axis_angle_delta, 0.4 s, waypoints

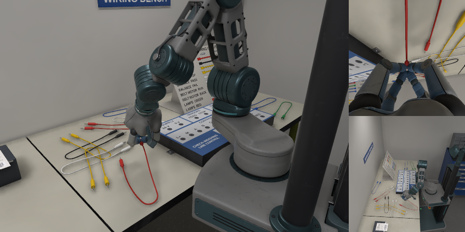R 430 50 910, 46 -32 -83, 89 21 41, 4, tips 0 -13 155, 14 0 155, 0 9 153, -9 0 153. Base. Camera -93 601 1317, 53 -75 -41, -82 -58 0

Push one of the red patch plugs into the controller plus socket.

position: -2.0 -4.6 2.4; rotation: 0.64 0.77 -0.05 28.5; gripper: 0.0; thumb: 0.0 2.2 -1.5; index: -3.5 0.0 -2.7; middle: 0.0 -3.0 -2.4; ring: 3.1 0.0 -2.4
base: 0.0 0.0 0.0
